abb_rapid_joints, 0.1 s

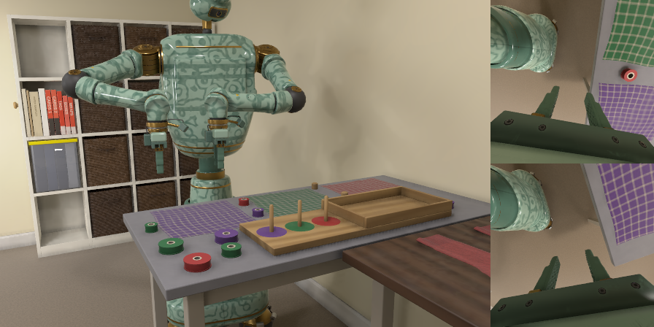R joints 71 54 -91 119 95 -95 6, 377 -230 887, 0 -1 -100, 100 -1 0, 49. L joints 65 8 -84 96 98 -114 33, 374 -32 888, -1 -1 -100, 100 0 -1, 49. Torso joints 369. Base. Camera 1706 -285 1155, -95 25 -20, 25 97 -2
T_ROB_R: MoveAbsJ [71.2,53.8,-91.4,118.8,95.1,-94.9,6.4], vmax, fine, tool0;
T_ROB_R: g_MoveTo 49.1;
T_ROB_L: MoveAbsJ [65.0,7.9,-84.3,95.5,98.0,-113.8,32.7], vmax, fine, tool0;
T_ROB_L: g_MoveTo 49.1;
Set_torso [368.7];
Set_base [0.0,0.0,0.0];

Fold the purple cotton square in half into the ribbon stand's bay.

T_ROB_R: MoveAbsJ [71.1,53.8,-91.3,118.6,95.1,-94.8,6.2], vmax, fine, tool0;
T_ROB_L: MoveAbsJ [65.0,7.8,-84.2,95.2,98.0,-113.8,32.6], vmax, fine, tool0;
Set_base [21.8,-9.2,1.1];
